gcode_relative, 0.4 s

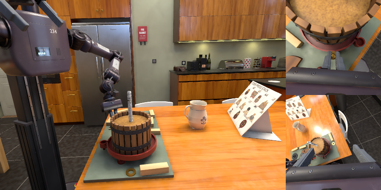R 441 -224 1352, 55 29 -78, 20 -96 -21, 110. L 382 139 906, 38 -22 -90, -51 -86 0, 11. Base. Camera 854 -511 1265, -41 88 -25, 91 41 -3

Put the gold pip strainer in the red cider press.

T1 G91 G1 X0.3 Y-0.7 Z-0.2
T2 G91 G1 X-3.1 Y-87.8 Z-5.8 A0.1 B0.0 C-2.0 S0.4
